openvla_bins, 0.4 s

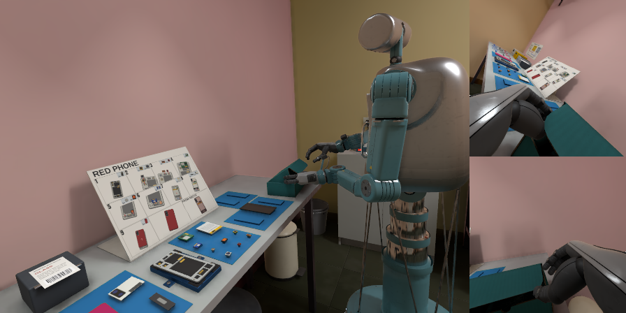R 395 10 1278, -73 68 -9, -45 -38 81, 35, tips 15 22 125, 21 72 126, 4 72 125. L 244 102 1156, -65 13 75, 74 -14 66, 0, tips 16 -38 124, 21 -53 125, 4 -53 125. Base. Camera 433, -9 -98 -19

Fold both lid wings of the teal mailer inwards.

108 116 107 156 98 86 93 128 128 128 128 128 128 128 128 128 128 128 127 128 127 129 0 128 128 128 128 128 128 128 128 128 128 128 128
